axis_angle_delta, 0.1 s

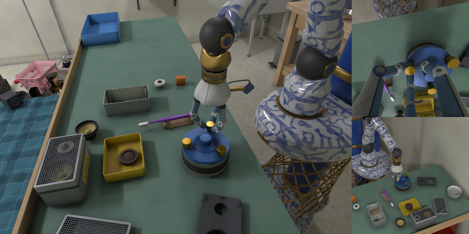R 443 46 972, 0 0 -100, 76 65 0, 18, tips 0 -17 146, 15 9 146, -15 8 146. Base. Camera 684 469 1413, -24 -72 -65, -94 35 -4

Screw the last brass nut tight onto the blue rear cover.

position: -0.1 0.0 0.0; rotation: 0.00 0.00 -1.00 29.0; gripper: 0.4; thumb: 0.0 1.4 -0.7; index: -1.8 -1.0 -1.0; middle: 1.7 -1.0 -1.0
base: 0.0 0.0 0.0
